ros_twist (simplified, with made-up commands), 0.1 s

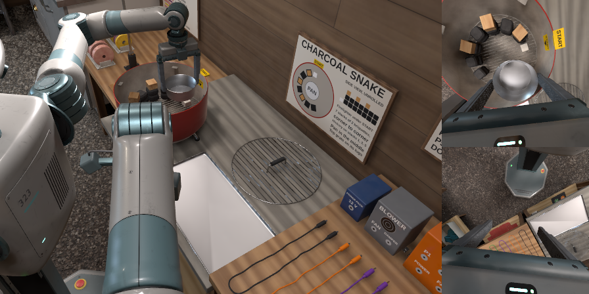R 383 -78 440, 0 0 -100, 0 100 0, 128. L 288 677 249, 0 0 -100, 87 50 0, 119. Base. Camera 511 -445 1034, -4 72 -70, 100 9 3

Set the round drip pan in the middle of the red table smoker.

right_twist: {linear: {x: 0.000, y: 0.000, z: 0.000}, angular: {x: 0.00, y: 0.00, z: 0.00}}
right_gripper: {position: 0.128}
left_twist: {linear: {x: -0.127, y: 0.049, z: -0.186}, angular: {x: -0.08, y: -0.03, z: 0.13}}
left_gripper: {position: 0.113}
cmd_vel: {linear: {x: 0.000, y: 0.000}, angular: {z: 0.00}}
